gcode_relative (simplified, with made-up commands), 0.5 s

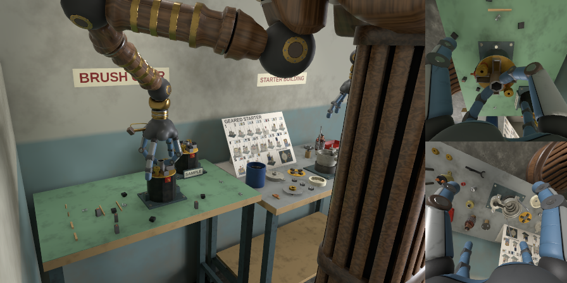R 390 -636 1060, 0 0 -100, 44 90 0, 195, tips 0 -110 179, 109 0 179, 0 109 179, -109 0 179. L 556 333 943, 1 0 -100, 74 67 1, 25, tips 0 23 162, 116 0 177, 0 -22 162, -115 0 177. Base. Camera -393 791 1373, 77 -56 -31, -58 -81 3

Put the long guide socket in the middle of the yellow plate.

T2 G91 G1 X0.0 Y0.4 Z-3.5 A0.0 B0.0 C0.0 S10.0
